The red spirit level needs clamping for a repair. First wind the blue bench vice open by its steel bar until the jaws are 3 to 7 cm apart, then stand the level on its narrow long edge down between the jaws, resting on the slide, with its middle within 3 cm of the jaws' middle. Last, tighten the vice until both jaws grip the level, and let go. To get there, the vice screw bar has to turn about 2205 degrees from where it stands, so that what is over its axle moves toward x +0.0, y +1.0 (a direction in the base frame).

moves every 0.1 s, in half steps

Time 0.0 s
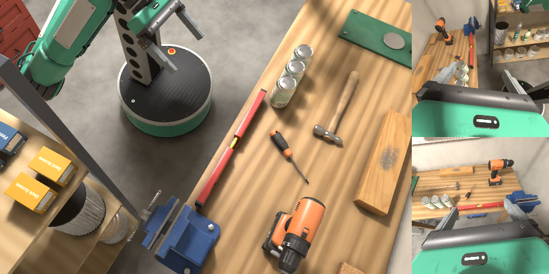C566 R496642365569559457454490412110e398677369 L564646454459552425424526560110e588689556

R499498504 L499498504
hold
R508496503498498500500
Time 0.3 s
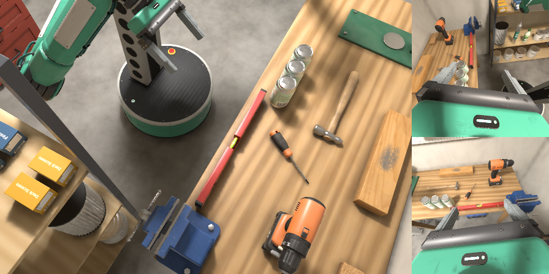C566 R496642365569559457454490412110e398677369 L564646454459552425424526560110e588689556

R520494503498494498500
R532492503496492497500
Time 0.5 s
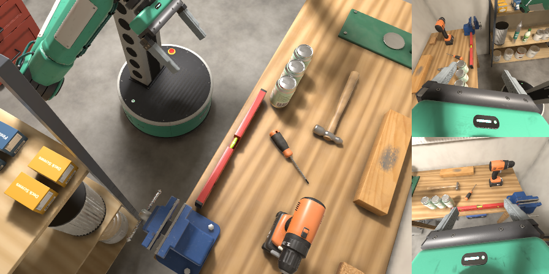C566 R498641365570559458455490411110e398676369 L564646454459552425424526560110e588689556

R544490503495490495500
R556492505495486495500e499458484
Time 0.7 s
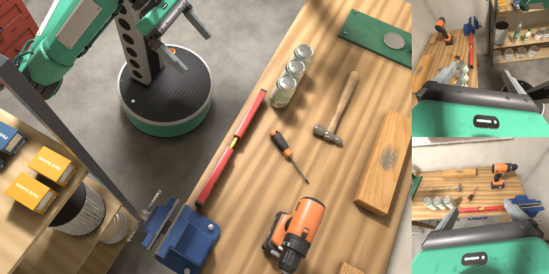C566 R502641365572557460458489410110e398673367 L564646454459552425424526560110e588689556

R566494507495482493500e494448485
R574498506493480493500e495440483
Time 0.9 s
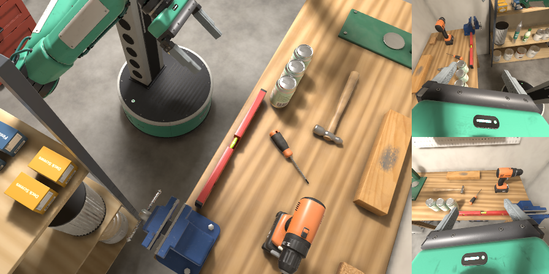C566 R509640365575555463463488408110e398668366 L564646454459552425424526560110e588689556

R580504507491480492500e497434481
R582510507491478490500e499430484
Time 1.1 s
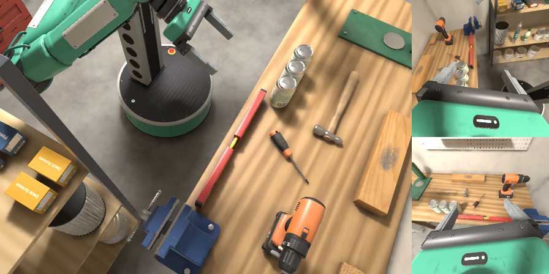C566 R518641366579552467470486406110e398661364 L564646454459552425424526560110e588689556

R578518505491478490500
R575528502493476493500
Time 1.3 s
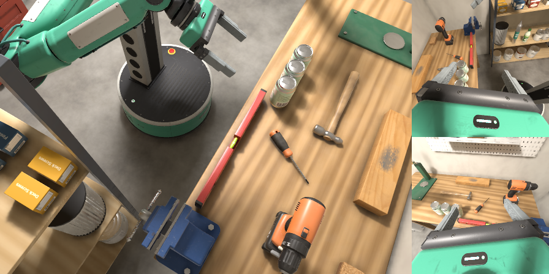C566 R526643366583549472477485404110e397653362 L564646454459552425424526560110e588689556

R565534497491478492500
R554542491491478492500
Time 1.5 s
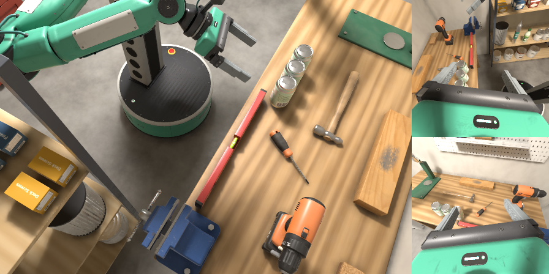C566 R533646365586547477484482403110e397644361 L564646454459552425424526560110e588689556

R541550486491478494500e502410500 Le500500500
R526554480493480495500e501400504
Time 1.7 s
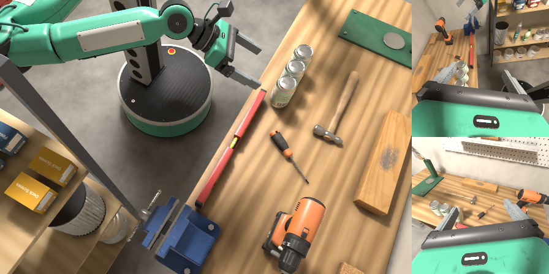C566 R538652364588544483491480402110e398635361 L564646454459552425424526560110e588689556

R509552471491480494500e507400509
R491554468490482496500e506404513
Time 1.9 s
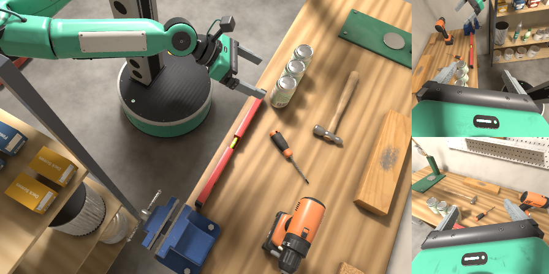C566 R540658360590542488497477403110e398625362 L564646454459552425424526560110e588689556

R476548464490484498500e507408517
R461542463492484499500
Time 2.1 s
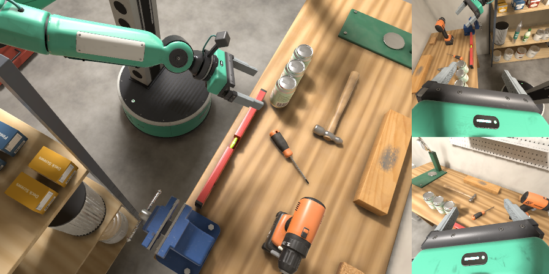C566 R538663356591541491503474404110e398615364 L564646454459552425424526560110e588689556

R452534462492486499500
R444528460492488499500
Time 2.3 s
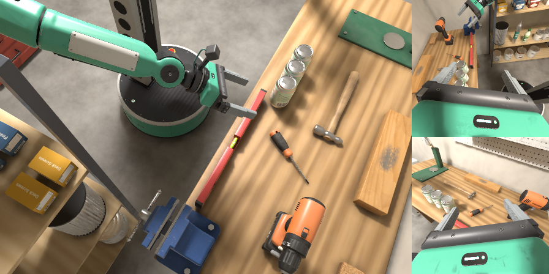C566 R533667352591540495508471405110e398607366 L564646454459552425424526560110e588689556

R441522464494488501500e511432522
R440514468496490501500e513442520
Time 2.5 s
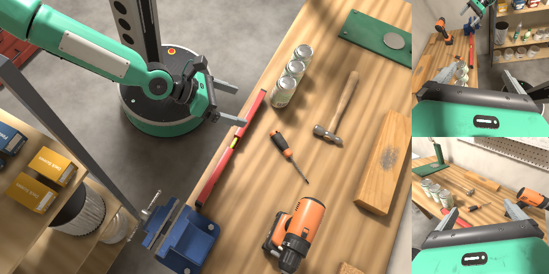C566 R527669347592540498512469406110e399600369 L564646454459552425424526560110e588689556

R441508474496492501500e511450520
R447502479496492501500
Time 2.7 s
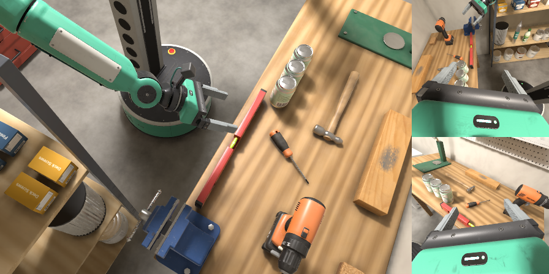C566 R521671344592540500514468406110e400595371 L564646454459552425424526560110e588689556

R454498484496494501500
R465498490498496502500
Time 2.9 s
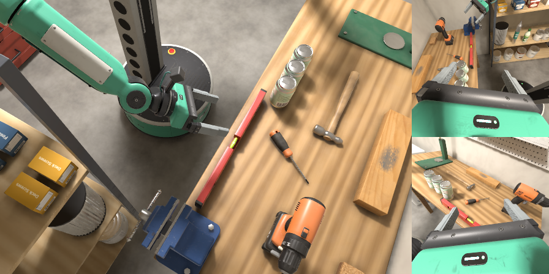C566 R516671342591541502517466407110e400591373 L564646454459552425424526560110e588689556

R477498494
R488498498
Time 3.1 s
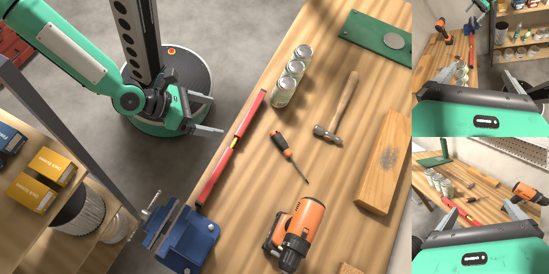C566 R514671341591541503518466408110e400589374 L564646454459552425424526560110e588689556

hold
hold
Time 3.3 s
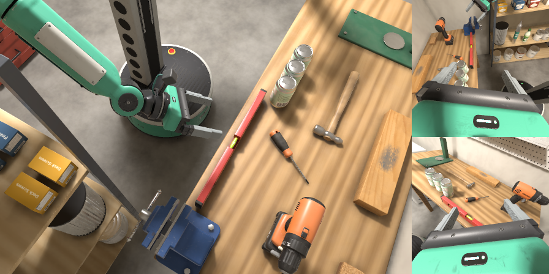C566 R513671341591541502518466408110e400589375 L564646454459552425424526560110e588689556

hold
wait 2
R497496506
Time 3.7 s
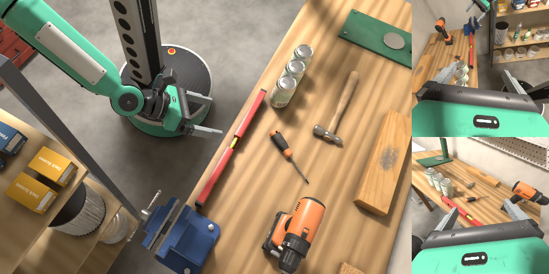C566 R513671341591541502518466408110e400589375 L564646454459552425424526560110e588689556

R497494508
hold
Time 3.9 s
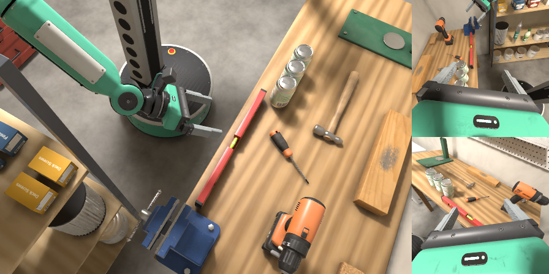C566 R513670341591541502518466408110e400588375 L564646454459552425424526560110e588689556

hold
hold
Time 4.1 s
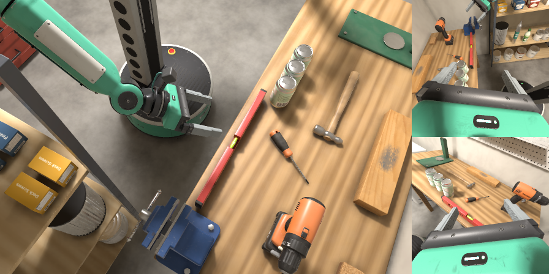C566 R513670341591541502518466408110e400588375 L564646454459552425424526560110e588689556

R479510503494500499460
R455524503490500498460
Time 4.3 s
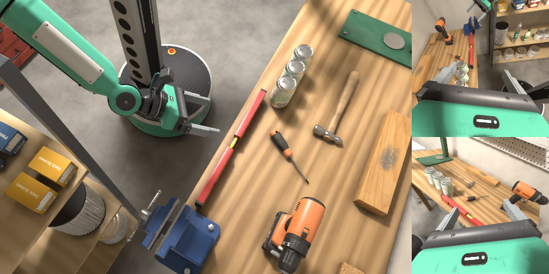C566 R510672341591541501518464409095e399589375 L564646454459552425424526560110e588689556

R431536501486504498460
R419544499482506497460
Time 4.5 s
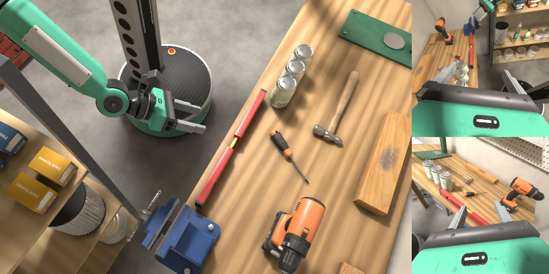C566 R503676340592540497515459410055e394591377 L564646454459552425424526560110e588689556

R417550498480508497460
R420556495478510496460
